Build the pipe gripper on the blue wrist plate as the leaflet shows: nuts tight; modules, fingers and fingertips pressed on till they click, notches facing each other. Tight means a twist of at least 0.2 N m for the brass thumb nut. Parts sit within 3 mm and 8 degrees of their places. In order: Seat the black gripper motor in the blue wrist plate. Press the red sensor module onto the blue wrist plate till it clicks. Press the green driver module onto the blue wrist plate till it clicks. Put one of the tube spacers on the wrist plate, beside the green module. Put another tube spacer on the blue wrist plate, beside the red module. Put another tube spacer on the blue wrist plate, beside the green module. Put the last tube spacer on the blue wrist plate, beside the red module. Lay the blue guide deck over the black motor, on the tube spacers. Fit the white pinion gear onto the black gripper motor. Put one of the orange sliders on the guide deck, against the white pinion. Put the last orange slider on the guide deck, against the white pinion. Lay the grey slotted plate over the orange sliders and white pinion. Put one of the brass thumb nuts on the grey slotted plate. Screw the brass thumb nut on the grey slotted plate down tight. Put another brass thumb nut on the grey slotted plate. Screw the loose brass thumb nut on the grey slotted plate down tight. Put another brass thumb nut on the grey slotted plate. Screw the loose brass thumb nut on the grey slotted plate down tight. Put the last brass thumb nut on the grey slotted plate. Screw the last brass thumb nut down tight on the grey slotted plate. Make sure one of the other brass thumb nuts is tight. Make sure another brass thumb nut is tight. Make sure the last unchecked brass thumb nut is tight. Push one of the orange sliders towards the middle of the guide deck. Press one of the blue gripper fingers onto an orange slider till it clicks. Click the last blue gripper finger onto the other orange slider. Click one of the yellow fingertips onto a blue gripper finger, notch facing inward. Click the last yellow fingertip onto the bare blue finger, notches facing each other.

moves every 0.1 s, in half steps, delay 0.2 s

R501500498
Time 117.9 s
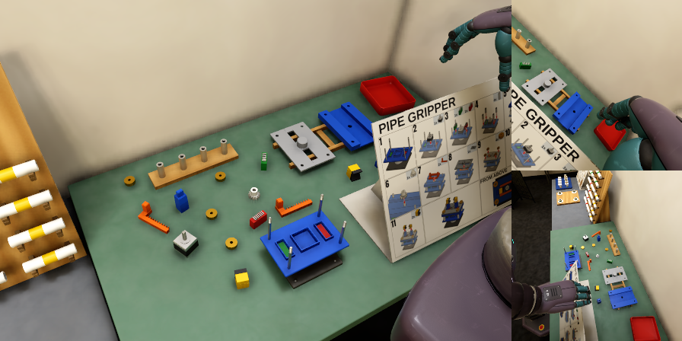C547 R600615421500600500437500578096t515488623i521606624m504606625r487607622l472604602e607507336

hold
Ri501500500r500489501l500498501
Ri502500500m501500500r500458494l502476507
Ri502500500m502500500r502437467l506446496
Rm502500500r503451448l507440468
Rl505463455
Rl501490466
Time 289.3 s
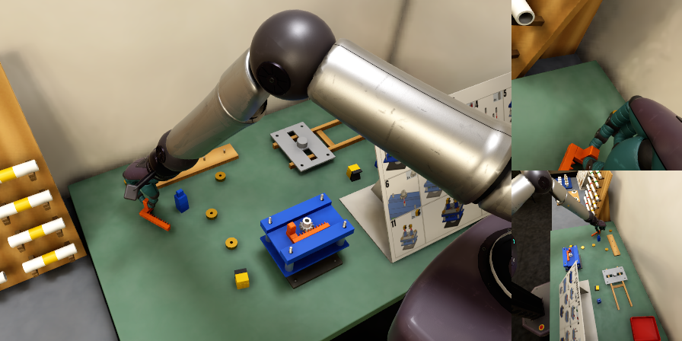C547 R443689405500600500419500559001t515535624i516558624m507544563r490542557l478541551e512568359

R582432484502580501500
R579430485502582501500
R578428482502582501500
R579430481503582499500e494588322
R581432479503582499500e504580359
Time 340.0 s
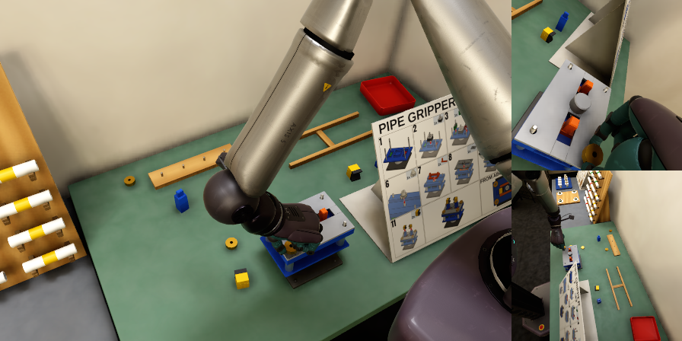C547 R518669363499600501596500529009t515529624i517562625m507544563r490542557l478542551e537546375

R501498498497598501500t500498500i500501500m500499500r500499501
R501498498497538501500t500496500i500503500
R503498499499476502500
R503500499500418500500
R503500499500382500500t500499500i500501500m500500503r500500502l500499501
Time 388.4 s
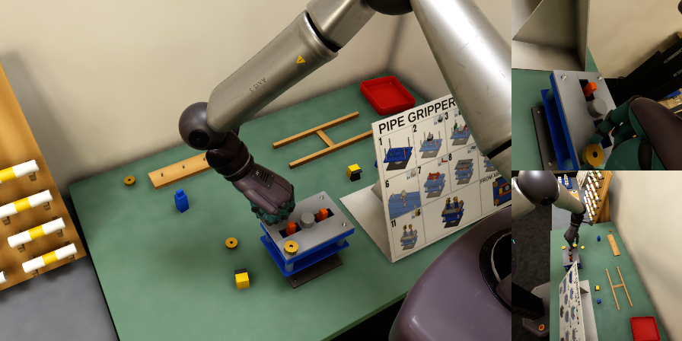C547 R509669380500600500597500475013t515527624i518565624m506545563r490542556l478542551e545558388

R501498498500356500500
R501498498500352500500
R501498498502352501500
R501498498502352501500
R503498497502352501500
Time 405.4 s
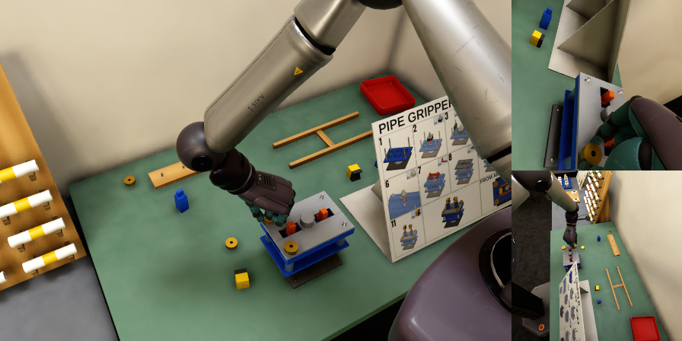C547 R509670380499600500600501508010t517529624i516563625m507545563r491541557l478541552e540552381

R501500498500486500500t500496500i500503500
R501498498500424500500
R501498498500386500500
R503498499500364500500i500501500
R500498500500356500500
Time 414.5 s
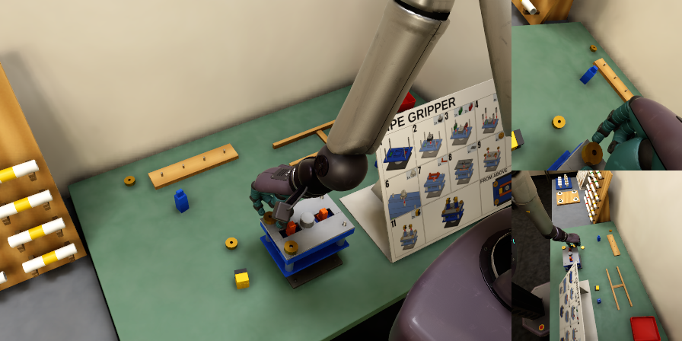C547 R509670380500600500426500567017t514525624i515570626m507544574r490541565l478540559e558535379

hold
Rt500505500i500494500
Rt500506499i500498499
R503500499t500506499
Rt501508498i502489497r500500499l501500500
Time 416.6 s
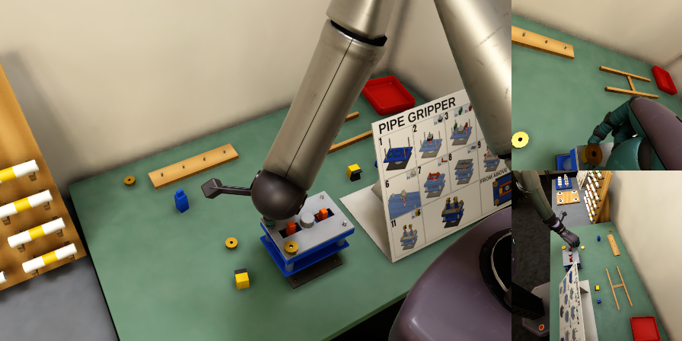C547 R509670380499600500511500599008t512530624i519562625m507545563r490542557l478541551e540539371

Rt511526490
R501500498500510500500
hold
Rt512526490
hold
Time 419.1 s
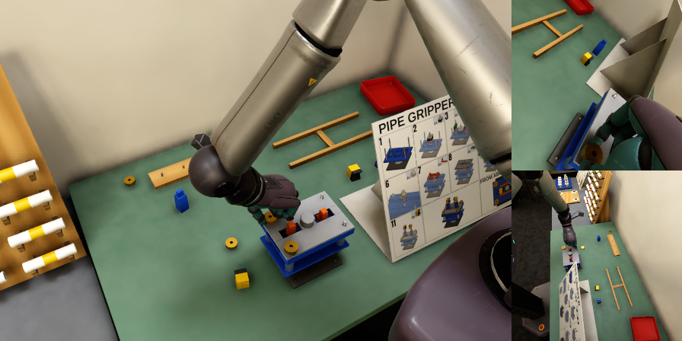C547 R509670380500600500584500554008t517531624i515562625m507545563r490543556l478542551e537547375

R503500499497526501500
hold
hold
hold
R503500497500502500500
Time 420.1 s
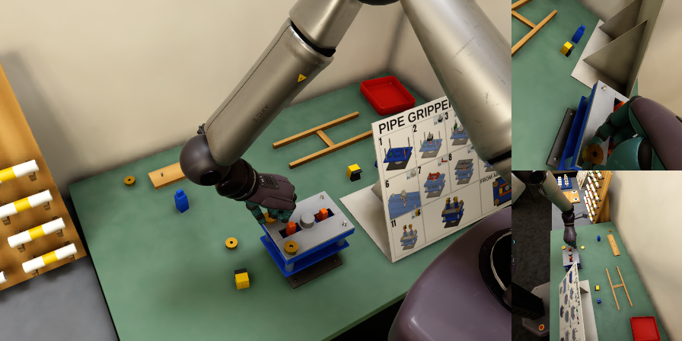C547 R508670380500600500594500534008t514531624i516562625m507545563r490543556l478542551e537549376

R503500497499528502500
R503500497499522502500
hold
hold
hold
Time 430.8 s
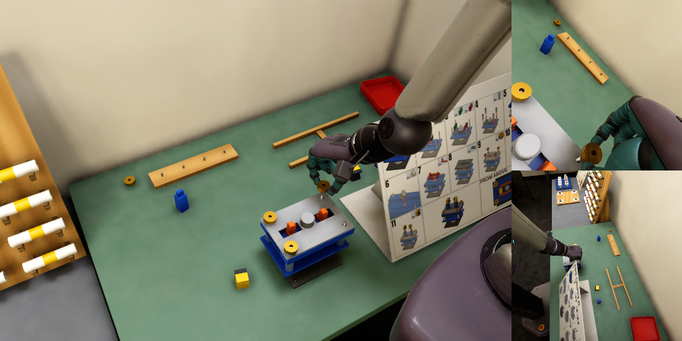C547 R535663394500600500431500573010t515530624i515564625m507545562r490543556l478542551e587529380

hold
R503502499503500503500
R503506497506500507500
R502512496506500507500
R502514496
R501514498
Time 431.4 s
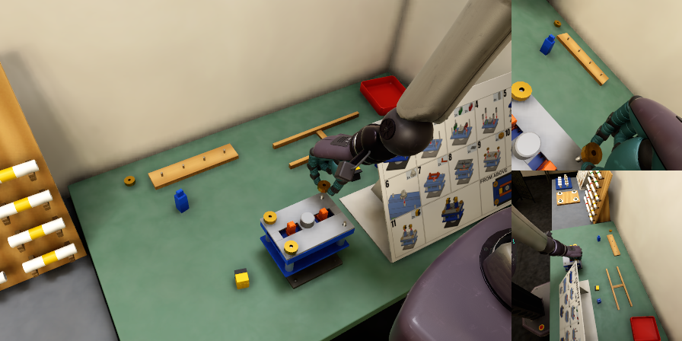C547 R535664394499600501431498572010t515530624i515564625m507545562r490543556l478542551e588530381

R501514498
R503514499
R503514499
R503512499
R501510498
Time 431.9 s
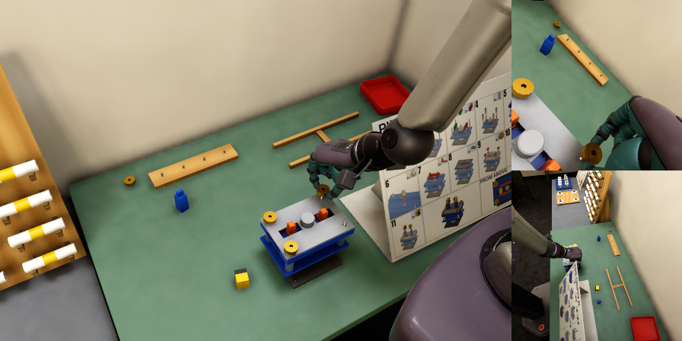C547 R535667394497600502431496572010t515530624i515564625m507545562r490543556l478542551e589534385

R501506498
R501504498
hold
hold
R501500498498512499500t502510498i502488496
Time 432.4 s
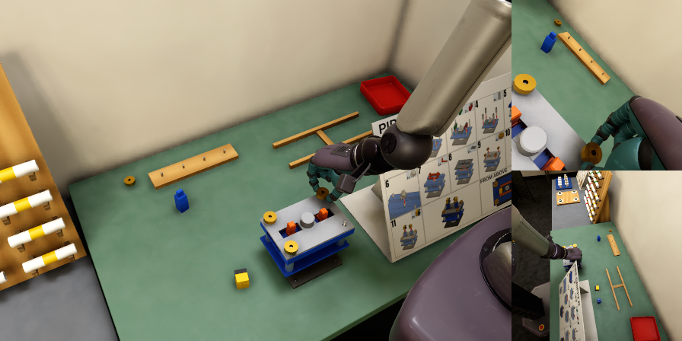C547 R535669394496600502431496572010t515530624i515564625m507545562r490543556l478542551e589536386

R501500498497526497500t502517495i503481493m500500501
R501500498495536496500t503520494i504479492
R501500498496546494500t503521493i504479492
R500500500495572496500t503522493e420494488
R500500500497600497500t504522493i503478492m500500499
R500500500498624499500
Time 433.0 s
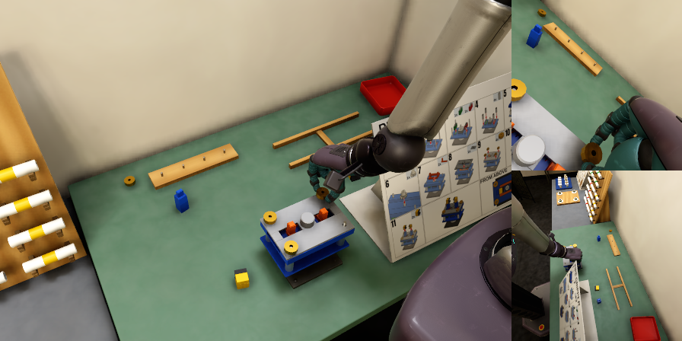C547 R535669394498600501444499582009t514530624i516563625m507545563r490543556l478542551e582535385

R501500498501634498500e403516487
R502500496501640498500t507522493i501482493
R502500496501640498500t508520494i500485494
R502500496499642497500t508519494i500486495e460538515
R502500496498642499500t507518495i500488496
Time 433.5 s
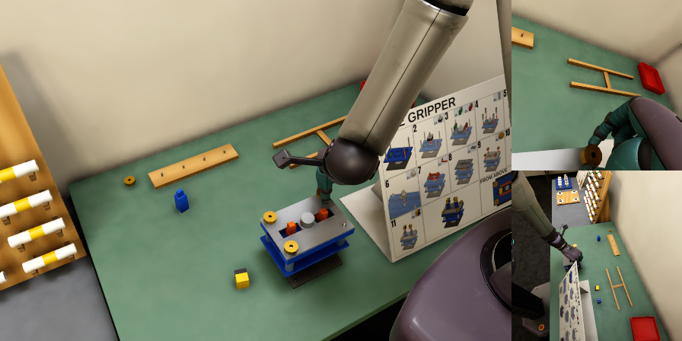C547 R535669395499600500518500598009t512529624i518561625m507545562r490543556l478542551e564536383

R499500497498642499500t506517495i501489496
R499500497498642499500t505516496i501489497
R500500500498640499500t504515496i501490497
R500500500500640500500t504516496i502489497
R502500501500642500500t504514496i502488496
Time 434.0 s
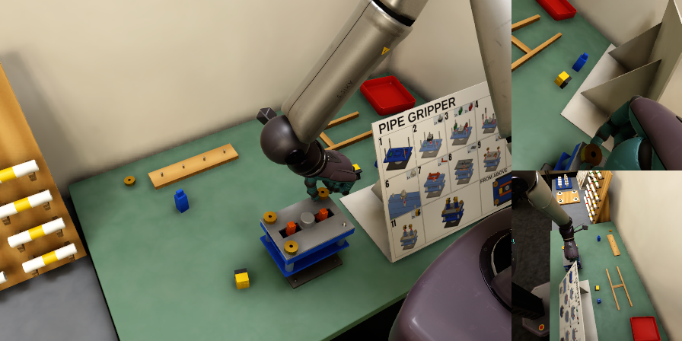C547 R535669394500600500591500542010t515529624i515562625m507545562r490543556l478542551e559544386

R502500501500638500500t502510497i501491497
R501500503499624502500t501503499i500497499
R501500503499600502500t500499500i500501500
R502500501499542502500t500497500i500503500
R502500501499482502500t500496500i500504500
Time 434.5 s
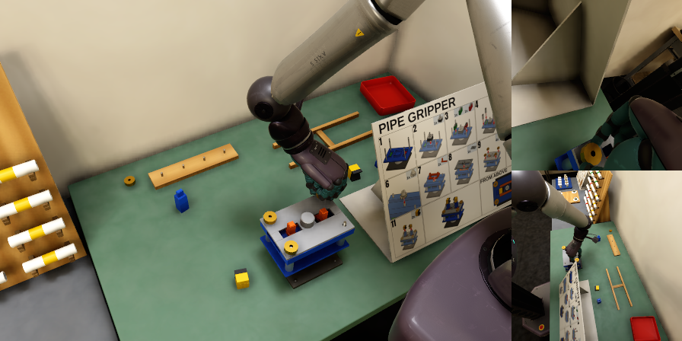C547 R535669394500600501588500452011t516529624i515563625m507545562r490543556l478542551e565550392

R503500499500422500500
R501500498500384500500m500499503r500499502l500499502
R501498498501364498500i500501500m500498507r500499504l500499503
R500498500501354498500m500499508l501498505
R500498500501352498500i500501500m500499507r500499506l500499503
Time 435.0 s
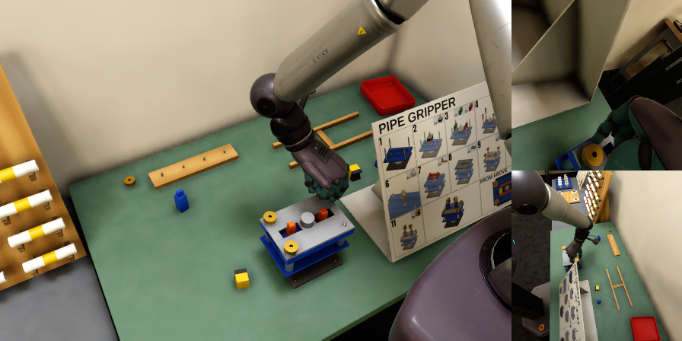C547 R535669394499600500592501461017t516524624i515568625m507545563r490542556l478542552e564550392

R500498500500350500500t499500500m500500505l500500503
R500498500500350500500m500500502r500499505l500500502
R501498498502350501500m500501502r500500502e510456472
R501498498502350501500r500500502l500500501
R502498496502350501500l500500501
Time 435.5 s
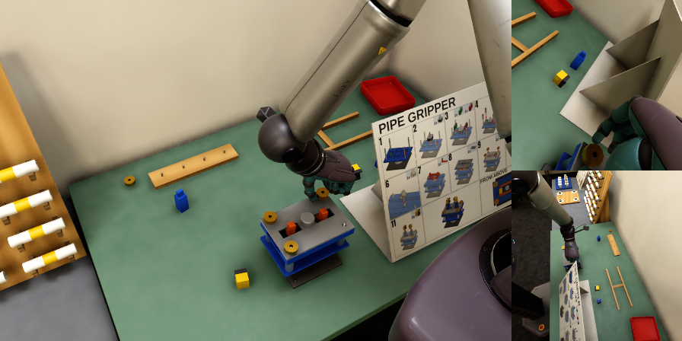C547 R535669395500600500583500556017t515524624i515569625m507543573r490541564l478540557e559542385

R501498494500352500500l501499502e559470496
R501498492500356500500i500496500
R504498491500370500500
R506500492500392500500i500496500
R507500494500448500500t500501500i500501500
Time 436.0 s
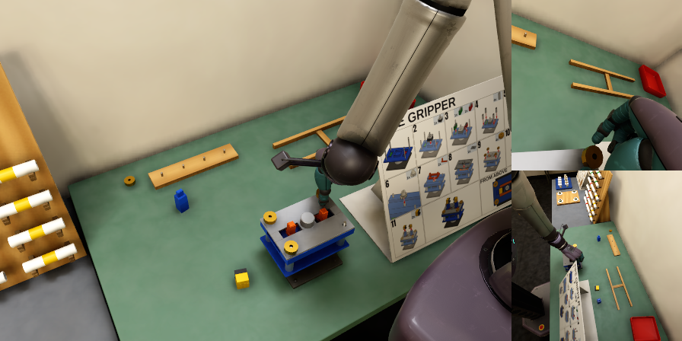C547 R535669395500600500496500600017t515524624i515568625m507544574r490541566l479539559e566535383

R503500497499510502500t501511498i501492498m500500499r500500499l500500499e497502503
R503500499499570502500t502524493i503478492m500500497r500500497l500500497
R500500500499608502500t504535485i506466484e422512489
R500498500500632500500t505537483i507465482m500500497r500500497l501500497
R503498499501644498500t507538482m500500497r500500497e428524494
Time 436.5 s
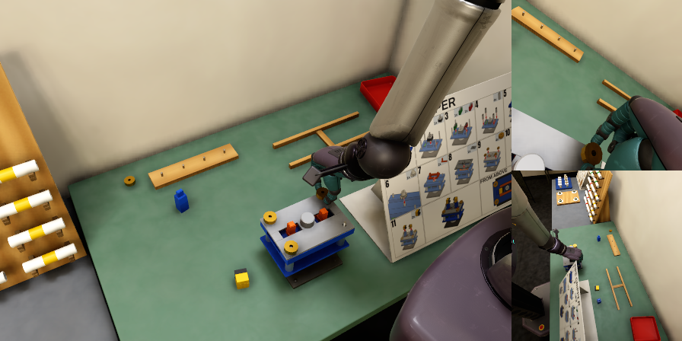C547 R535669394500600500468500595010t514529624i515563625m507544573r490541565l479539558e572534383

R503498497501650498500t509536484i506469484m500500497l501501498
R504498495500652500500t511533486i505473487m500500497r499500497l500500498
R502498495498652499500t511529489i503477490m500500497l500500498
R502498495498652499500t511524492i503482494m500500497r500500497l500500498
R501498498498650499500t510520494i499485495m500500497r500501497l500501498e507550538
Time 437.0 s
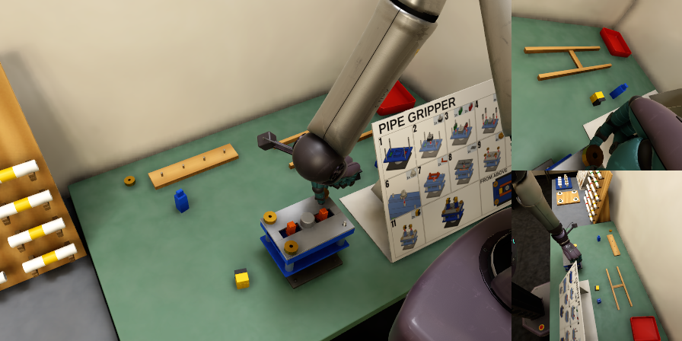C547 R535669395499600501557500582008t510529624i516560624m507544568r490540561l479540555e559539383

R498498499498650499500t512519494i495484493m500500497
R501500498497652501500t510517495i499486495m500501498l500501499
R500500500497650501500t507512497i501490497r500501499
R502500501499638502500t500505499i501496499
R501498503498616499500t496500500i501500500m500499501r500500501
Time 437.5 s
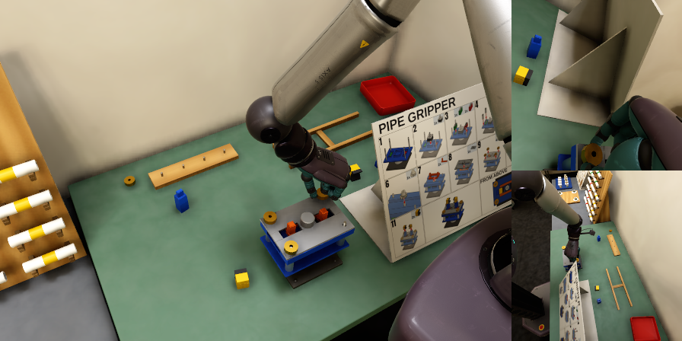C547 R535669394500600501600500495009t516529624i515562625m507544563r490541557l478541552e560547389

R502500501500560500500t497498500i501502500r500499501l500499501
R500498500500498500500t499496500i501504500
R501498498500434500500
R501498498500392500500t500497500i500502500m500500501r500500501
R501498498500366500500t501499500i499501500m500500505r500500503l500500503
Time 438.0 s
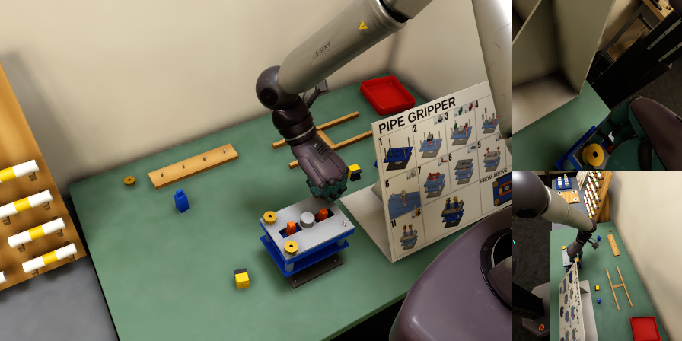C547 R535669394500600500577500437013t513526624i516565625m507544564r490541558l478540552e567551394

R500498500500356500500t501500500i499501500m499500506r500500504
R500498500500352500500m499500506
R500498500501350498500i499501500m500500505r500500502l501500502
R501498498503350499500m500499503r500500502
R500498496502350501500t501500500m500500502r500500502l500500502
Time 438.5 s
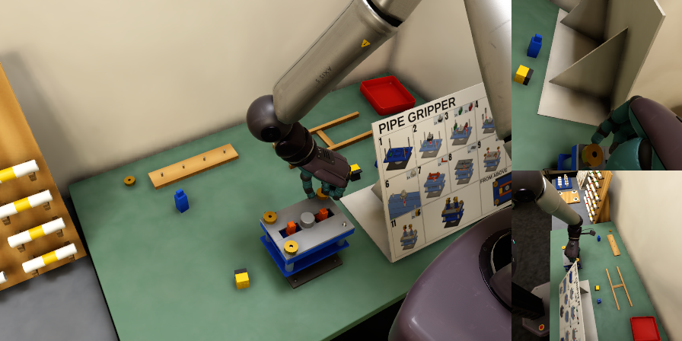C547 R535669394499600500599501515017t514524624i516568625m506543570r490541562l478540555e560546388

R502498496500350500500m500500502r500500502l500500502
R502498496500350500500m500501501r500500502e534462482
R502498496500352500500r500500502l500500501
R502498495500356500500t500502500i500499500l501499502e577480508
R503500493500368500500t500504500i500496500
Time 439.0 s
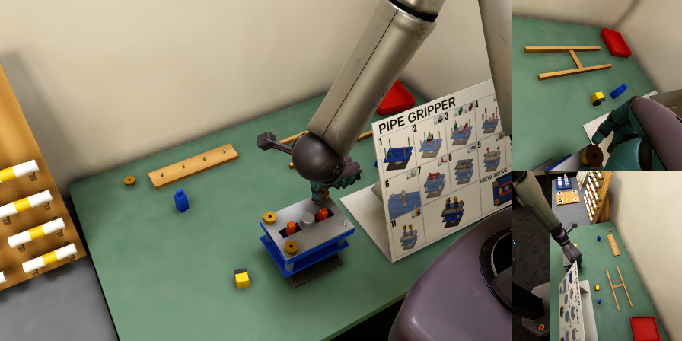C547 R535669395500600500539500592017t515524624i515569625m506543574r490541565l478540558e560537382

R506500492500384500500t500499500
R505500494499418502500t500498500i500496500
R506498496499452502500t500506499i501495499l500500499
Rt502521494i503483494m500500498r500500498l500500498
Rt503534487i505470486m500500497r500500497l500500497
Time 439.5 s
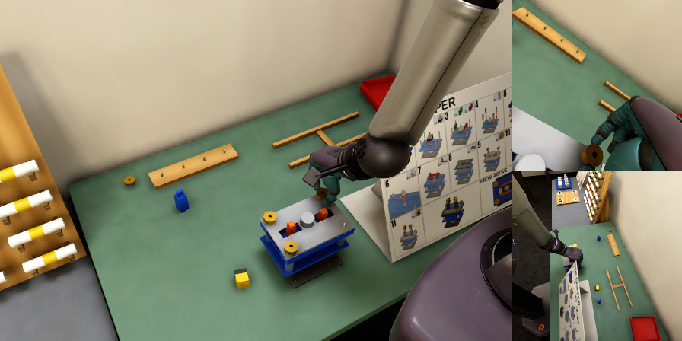C547 R535669394501600500460500592015t515525624i515566625m506544574r490541566l479539560e575534383

Rt504537483i507463481m500500497
Ri506464481m500500497r500500497l501500497
Rm500500497r500500497
Rt505533485i506466483m500500497l501501498
R503498499500508500500t505529488i506470487m500500497r500500497l500500498
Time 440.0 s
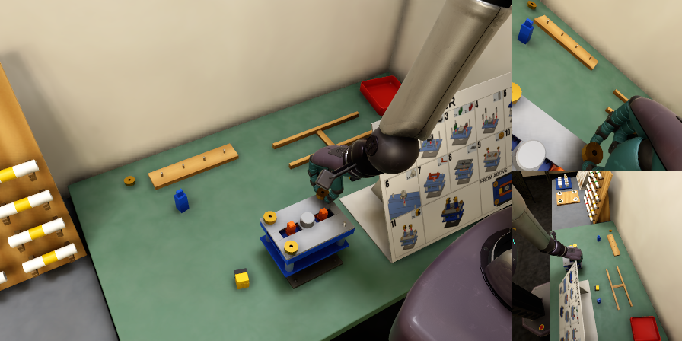C547 R535669394500600500447500585008t514531623i516564625m506544570r490540563l479539556e578534384

R503498499500532500500t504526490i504473489m500500497l500500498
R501498498500564500500t503523491i504476490m500500497r499500497l500500498e439502490
R500498500500596500500t502521493i503478492m500500497r499501498l500501498
R500500500501620498500t502520493i501479492m500501498e406512484
R502498501501636498500t502520494i504481493m500501498r500501499l500501499
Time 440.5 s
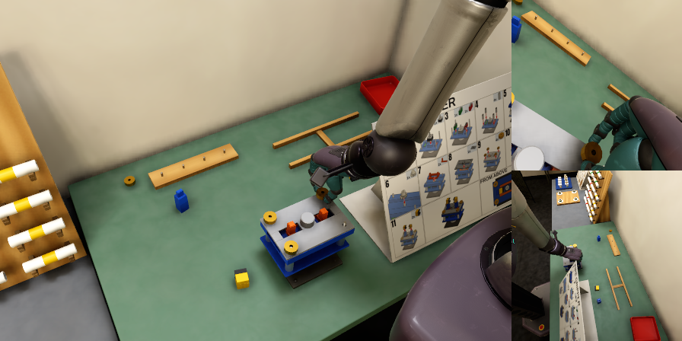C547 R535669394499600499459500591008t516531623i517564625m507544565r490540558l479539553e574534383

R503500499501646498500t502519494i503483494r500501499l500501499e430526495
R503498497501650498500i503484494
R502500496501650498500r500501499l500501499
R502498496498650499500t503521493r500501499l500501500
R502500496498650499500
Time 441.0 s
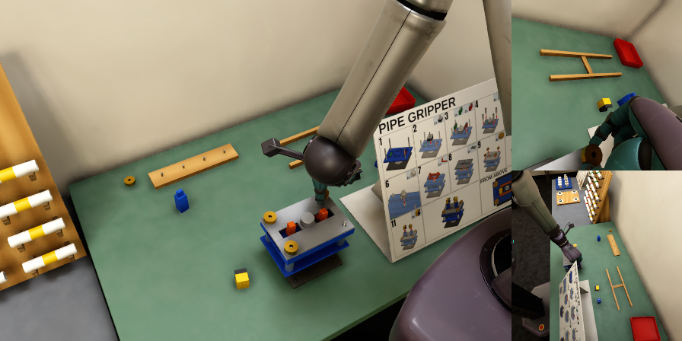C547 R535669395499600500545500589010t515528624i517562625m507545562r490542557l478541551e559537382

R501500498498650499500t503522493i502483494
R501498498498650499500t504523492i503481493r500501500
R501498498497650501500t504524492i503480492
R503500499497646501500t503517495i502485495
R502498501497632501500t500505499i499496499r500499500
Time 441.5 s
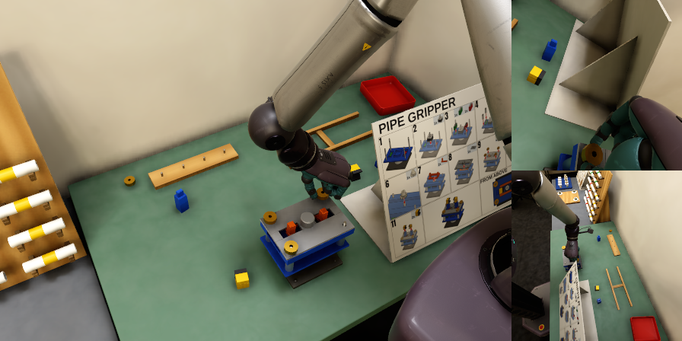C547 R535669394500600501600500509010t515529624i516563625m507545562r490543556l478542551e558545387

R502498501498602499500t499498500i499501500
R502498501500540500500t499497500i500503500
R502500501500478500500
R501500498500418500500
R501500498500382500500t500499500
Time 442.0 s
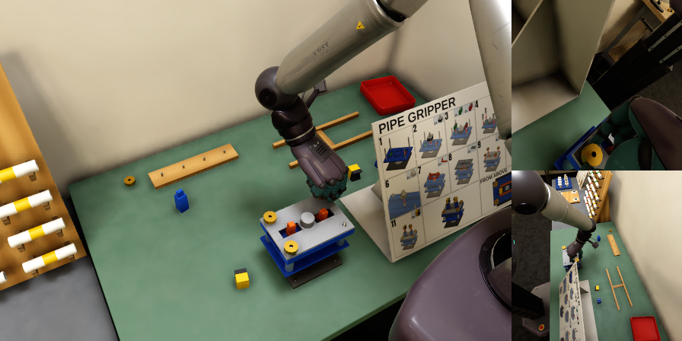C547 R535669394500600500576500435013t515526624i516565625m507545562r490542556l478542551e566550393

R501498498500362500500i499501500m500499503r500499502l500499502
R500498500500354500500i499502500m500499506r500497503
R500498500502352501500m500500507r500499506l501498505
R500498500503350499500i500502500m500500506
R501498498503350499500m500500505r500500503l500500503e495456467
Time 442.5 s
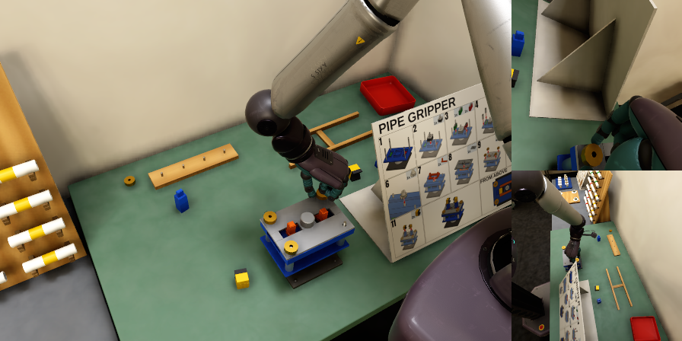C547 R535669394500600500600500501015t515525624i515567625m507544565r490541558l478541552e559546388

R499496497501350498500m500499503r500500502l500500503
R501498498500350500500m499500502r500500502l500500502
R500498496500350500500m499500502r500500502
R502498495500354500500r500500502l500500501e557472499
R503498493500360500500t500504500i499497500m500500501l501499501
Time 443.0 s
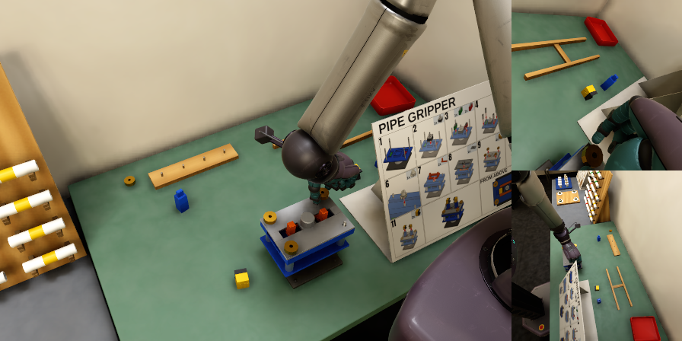C547 R535669395500600501552500585016t515525624i515569625m506543573r490540564l478540558e558538382

R504500491500374500500t500499500
R505500494500396500500t500499500i500496500
R504500495499450502500i500496500e550498511
R505498498499510502500t500503500i500498500
R503498499499568502500t501516496i502487496m500500498r500500499l500500499
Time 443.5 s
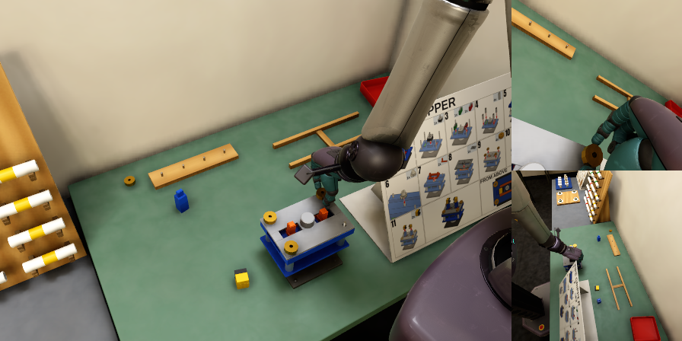C547 R535669394500600500464500593015t515525624i515567625m506543574r490540566l479539559e570534382

R500498500500604500500t503529490i505474489m500500497r500500497l500500497e420508482
R501500498500628500500t505537483i507466482m500500497
R501498498500640500500m500500497r500500497l501500497e429522492
R502498496500646500500t510537482i503468482m500500497r500500497
R503498497501650498500t511536484i505469485m500500497l501501498
